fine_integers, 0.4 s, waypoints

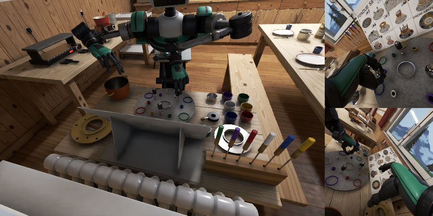R 545 -250 944, 14 21 -97, 55 79 25, 96, tips 15 -12 123, 23 106 124, 6 106 125, -10 40 67, -21 39 60. L 504 47 793, 16 5 -99, -95 -27 -16, 16, tips 14 -32 124, 25 -62 125, 6 -63 125, -10 -43 56, -22 -42 51. Base. Camera 1156 60 1261, -73 -12 -67, -9 99 -7
54491,-25050,94426,9126,29083,3792,9600,1507,-1225,12300,2329,10556,12428,616,10630,12534,-1002,4021,6652,-2104,3867,5990,50428,4674,79250,-23973,18137,-1468,1574,1393,-3197,12360,2467,-6196,12516,590,-6346,12481,-998,-4323,5573,-2198,-4199,5066,0,0,0

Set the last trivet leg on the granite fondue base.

54488,-25032,94433,9126,29088,3787,9600,1492,-1200,12307,2312,10562,12425,593,10631,12533,-1009,4041,6639,-2073,3860,5996,50289,4879,79105,-16969,25329,-2019,113,1773,-6212,11055,2121,-4445,11825,537,-4712,11759,-1009,-4347,5562,-2161,-4200,5058,-9,-4,-3
